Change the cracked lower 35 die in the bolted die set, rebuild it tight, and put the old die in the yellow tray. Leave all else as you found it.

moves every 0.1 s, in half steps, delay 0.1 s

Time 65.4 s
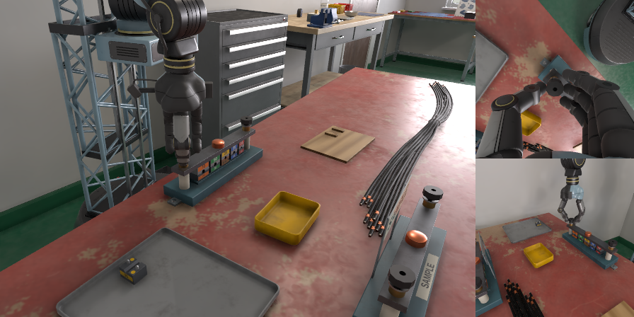C528 R469590429500600505499495600032t500472676i530522677m500527679r470522677e398448479

R500498500498596499500m500505500r500508501
R499498502500596500500t500497500m500502500
R502500501500598500500i500503500
R500500500500600500500i500502500
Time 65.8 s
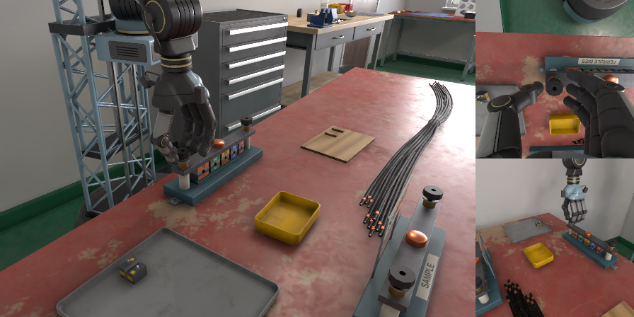C528 R469590429503600503566496575043t500466676i530530678m500532678r470530678e405442483

R499498502500600500500
R499500502500600500500
R500500500500600500500e545480522
R500500500500600500500
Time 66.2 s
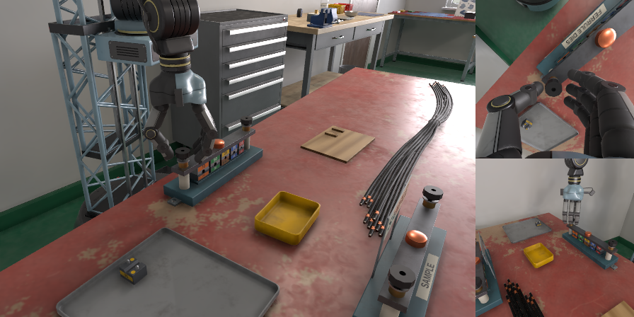C528 R470590429504600500600496508043t500466676i530532678m500532678r470531678e416437488

R500498500499600502500
R500498500499598502500
R499500502500598500500
R499500502500600500500
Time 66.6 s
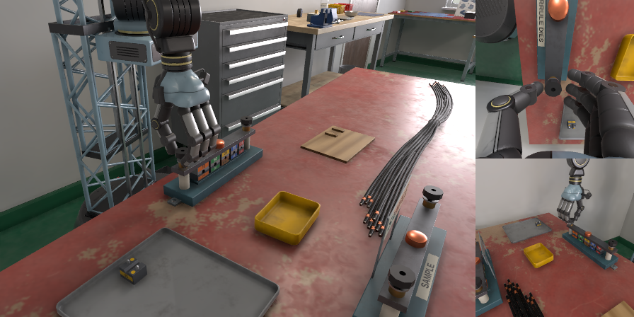C528 R470590428503600497578496437043t500466676i530532678m500532678r470531678e428433493

R500500500499600502500e555492522
R502498501499600502500
R499500502497600501500
R500500500497600501500
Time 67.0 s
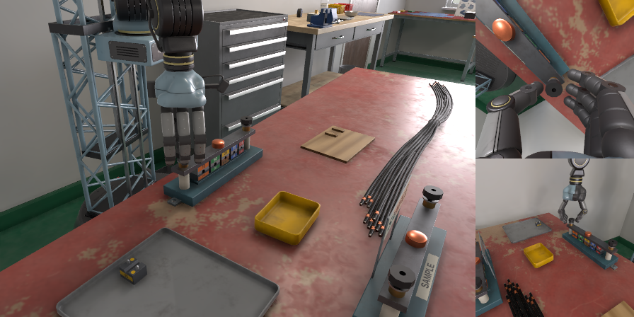C528 R469590428500600496512496401043t500466676i530532678m500532678r470531678e439432498

R500500500500600500500
R498500499500600500500
R500500500499600502500
R502500501499598502500e551510517
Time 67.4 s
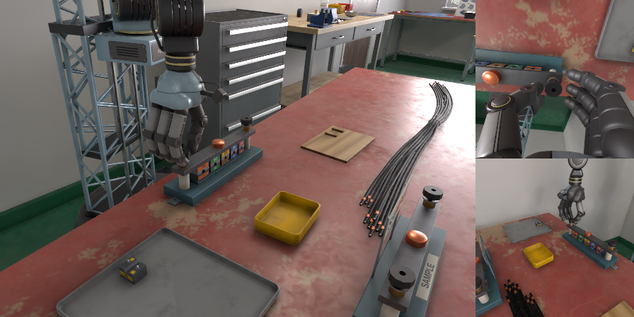C528 R469590428498600497440496420043t500466676i530532678m500532678r470531678e452432502

R499500502499598502500
R497500501499600502500
R502498501499602502500
R502500501499602502500
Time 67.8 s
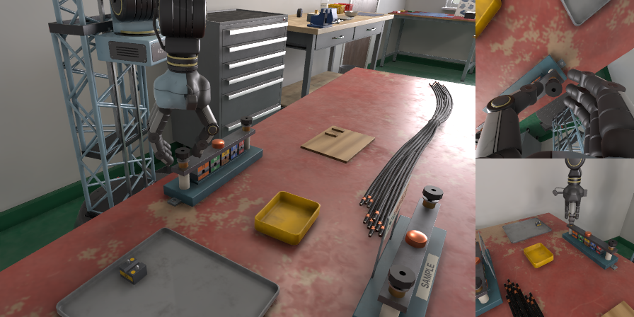C528 R469590429496600500401496484043t500466676i530532678m500532678r470531678e463435506

R498502499497602501500t500501500i500499500m500498500r500499500e543518511
R500500500497602501500t500505500i500496500m500495500r500496500
R499500502500602500500
R500500500500600500500t500505500i500496500m500495500r500496500
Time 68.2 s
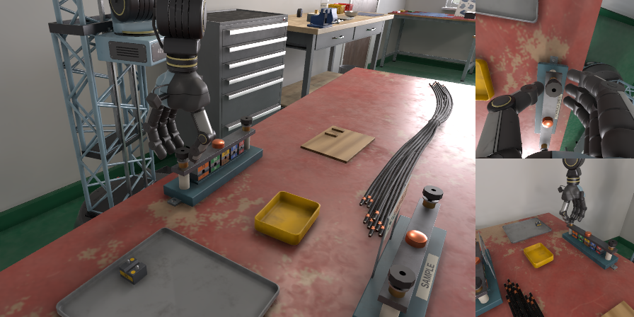C528 R469590429496600502419496558038t500468676i530530678m500529678r470529678e473439509

R500500500499600502500t500505500i500496500m500495500r500496500
R500500500499580502500t500505500i500496500r500496500
R500500500500540500500t500501500i500496500m500497500
Rt500505499i500499500r500499500
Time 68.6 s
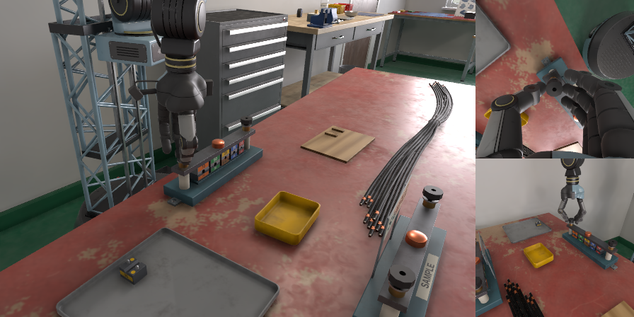C528 R470590429498600504470495595029t500472676i530525678m500525678r470524678e482444511

R497500501500500500500t500512496i500496499m500494498r500496499
Rt500517494i500494498m500491497r500494498
R499500502500480500500t500514495i500495498m500492497r500495498
R498500503500440500500i500496499m500490498r500496499
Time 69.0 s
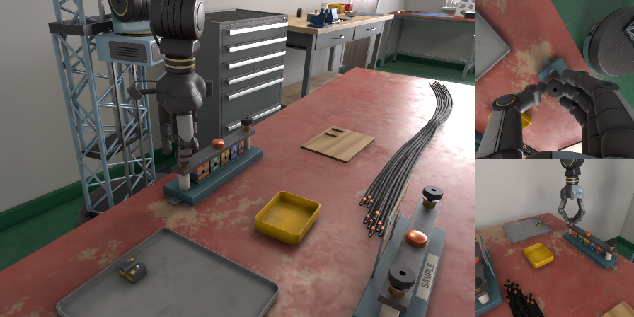C528 R470590428498600504470495595026t500475675i530521676m500525678r470520676e482444511

R498500503500410500500t500511497i500499500m500491498e459474490
R498500503502398501500t500510497r500500501
R498500503502396501500t500509498i500501501m500492498r500501501
R498500503501398498500t500508498i500502501m500494499r500502501
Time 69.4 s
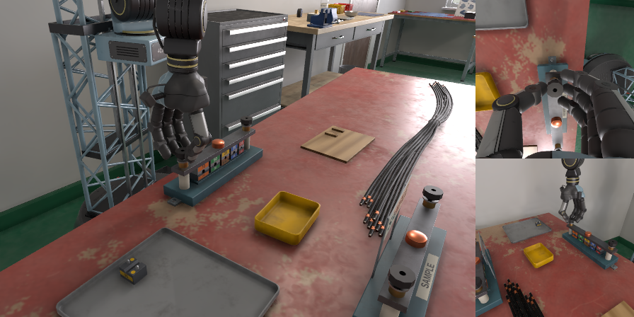C528 R470590428496600502418495557027t500475675i530519676m500524678r470518676e476440509

R496500502501398498500t500506499i500502501m500495499r500502501
R497500501502396501500t500505499i500503501r500503501
R497500501502396501500t500504499m500496499
R497500501501398498500t500503499i500503500m500497499r500503500
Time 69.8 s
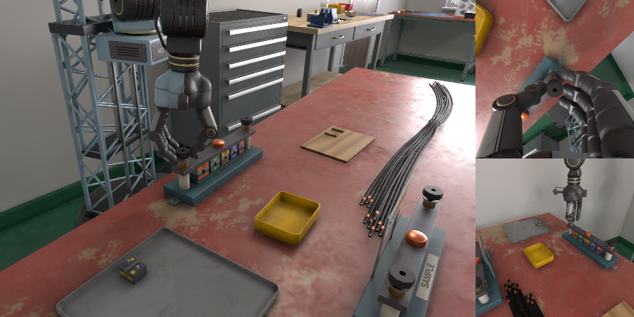C528 R470590429495600499401495484027t500474676i530521677m500525678r470520677e467436507

R497502501501398498500t500502499i500502500m500497499
R500500500500398500500e443488482
R498500499500398500500t500505498m500496499r500499500
R498500499500398500500t500508498i500498500m500495499r500498500
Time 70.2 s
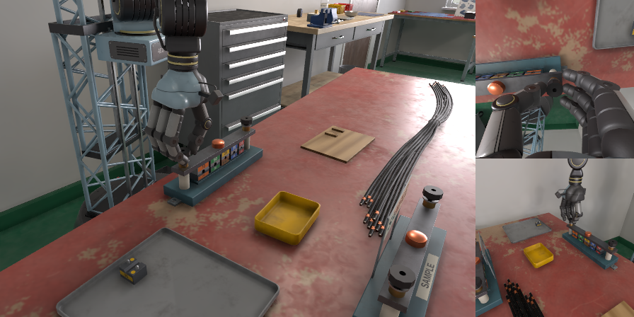C528 R469590429497600496440495420028t500473676i530523677m500524678r470523677e455433504

R500500500502398501500t500511496i500497499m500494498r500497499
R498500499502398501500t500512496i500496499m500494498r500497499
R499500497501398498500t500510497m500493498
R499500497501398498500t500509498i500499500
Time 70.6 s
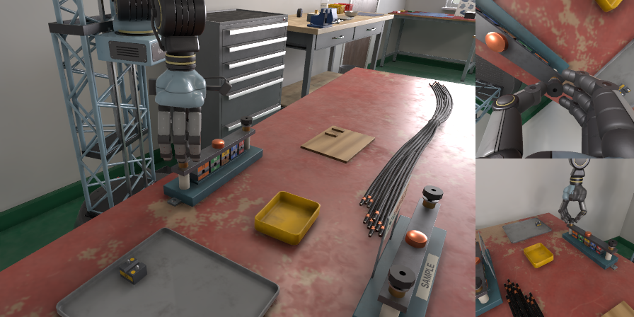C528 R469590429499600496512496401027t500475675i530520677m500524678r470520677e444431500

R501500496501398498500t500508498
R502500497501398498500e434508473
R502500497500398500500t500507498i500501500m500494498r500501500
R502500497500398500500t500506499m500495499r500501501
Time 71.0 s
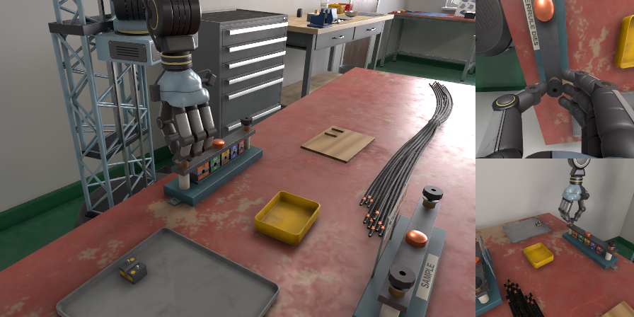C528 R469590429503600497577496437027t500474676i530520677m500524678r470519676e431432495

R502500497501398498500i500502501r500502501
R502500497501398498500t500506498
R504500498500398500500t500506498e441524473
R504500498500398500500t500504498i500501500m500496499r500501500
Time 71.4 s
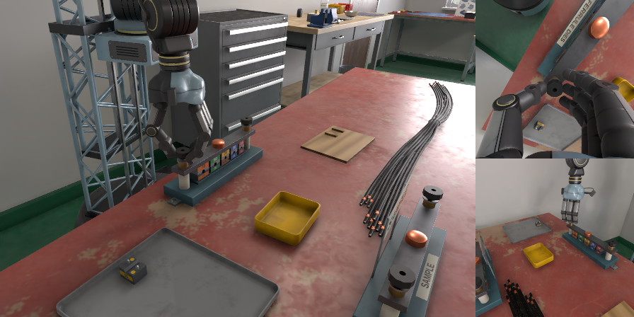C528 R469590429504600500600496508027t500474676i530522677m500524678r470521677e419435490

R504500498501400498500t500504499i500501500
R504500498501400498500t500505499
R504500498500400500500t500511496i500497499m500493498r500497499
R503500499500400500500t500519493i500493498m500488497r500493498
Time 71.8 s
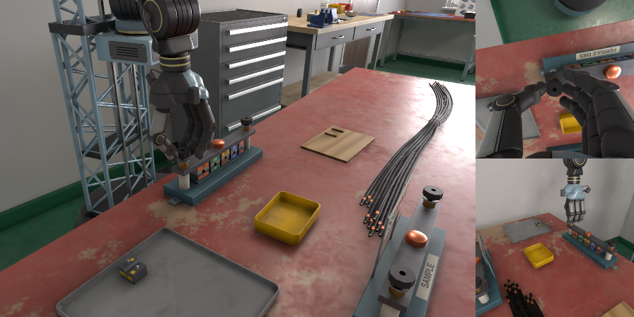C528 R469590429503600503567496574028t500474676i530522677m500524678r470522677e407440484

R504500501500402500500t500523491i500491497m500486495r500491497
R504500501500402500500t500521492
R503500502500402500500m500484495e461532479
R502500504500402500500t500516494i500499500r500499500
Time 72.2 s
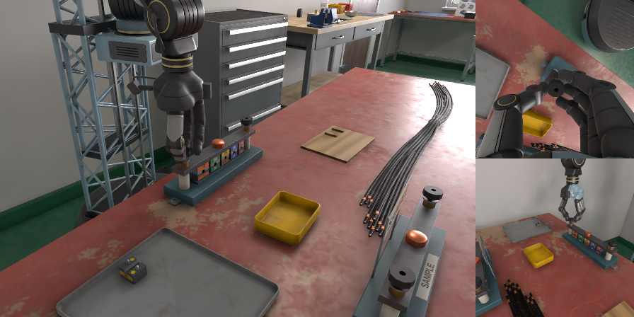C528 R469590428500600504499496600025t500478675i530514675m500526678r470513675e400446480

R502500504500404500500t500513495i500501501m500483495r500501501
R502496504502428501500t500512496i500502501m500484495r500502501
R501494503502466501500t500511497r500502501
R501494503500492500500t500510497i500502501m500485496r500502501
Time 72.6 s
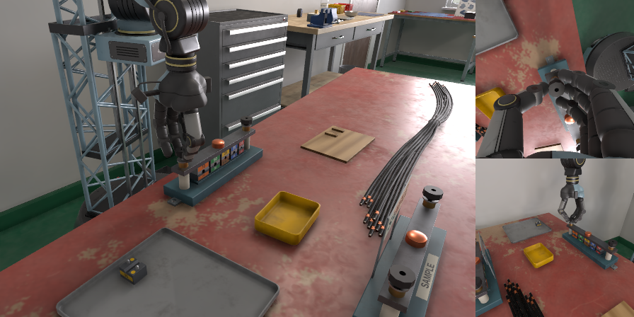C528 R469589428497600504444495583026t500478675i530515675m500527679r470514675e393452477

R501496503t500509497r500502501
Rt500509497i500502501m500486496
Rt500508497m500488496r500502500
Rt500506498i500502501m500489497
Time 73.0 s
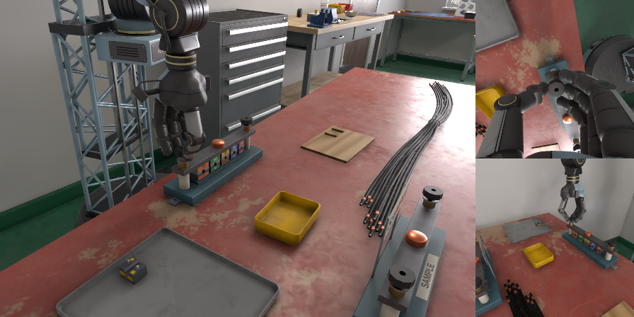C528 R469589429497600503443496582026t500477675i530516676m500527679r470516676e393452477

R500490500i500502500m500488496r500502500
R500478500500502500500m500487496
R506472499500524500500t500507498e504484512
R516474498500554500500t500509497i500499500m500486496r500499500e517478514
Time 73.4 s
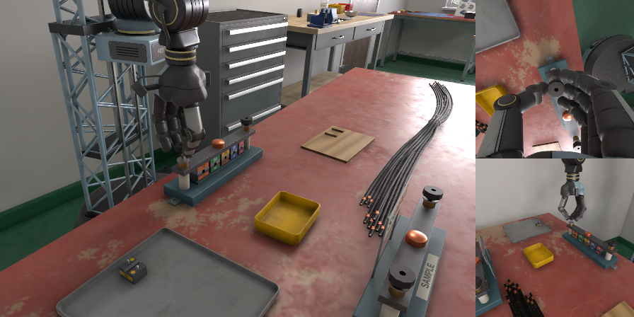C528 R469586429497600503445496584026t500477675i530518676m500526679r470518676e392451478

R521484497500576500500t500510497e535476513
R524494496500586500500e544476512
R524504496500588500500t500511497i500498500m500485496r500498500e547480509
R525508495498590499500t500510497r500499500e549482508
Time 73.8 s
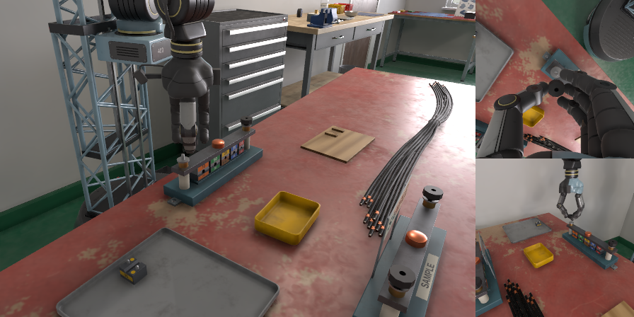C528 R474583428500600504500496600026t500477675i530517676m500527679r470517676e399446481

R524510496497590501500e551484510
R524512496499590502500t500507498i500501500m500487496r500501500
R525514495500590500500t500505498i500502500m500488496
R524516496498590499500t500504499i500503501m500489497r500502501
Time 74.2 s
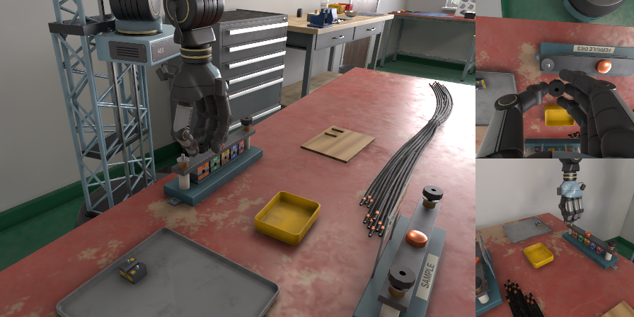C528 R479586427502600503564497577026t500477676i530516676m500527679r470516676e410442482

R525518498498590499500t500503499r500502501
R525518498499590502500t500505499m500487497
R524520496499590502500m500487496
R524520496500590500500
